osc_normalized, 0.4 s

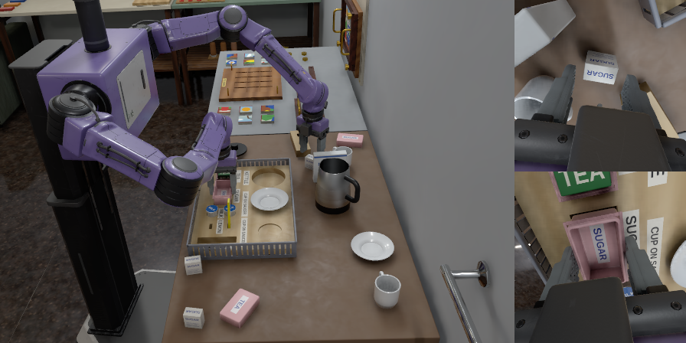R 341 4 60, 0 0 -100, 99 12 0, 55. L 598 226 66, 0 0 -100, -85 53 0, 56. Base. Camera 651 -1191 937, -14 82 -56, 99 13 -5

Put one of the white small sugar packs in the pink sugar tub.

[0.001, 0.000, -0.051, 0.000, 0.000, 0.000, -0.13, 0.001, 0.001, -0.079, 0.000, 0.001, -0.007, -0.20, 0.000, 0.000, 0.000]
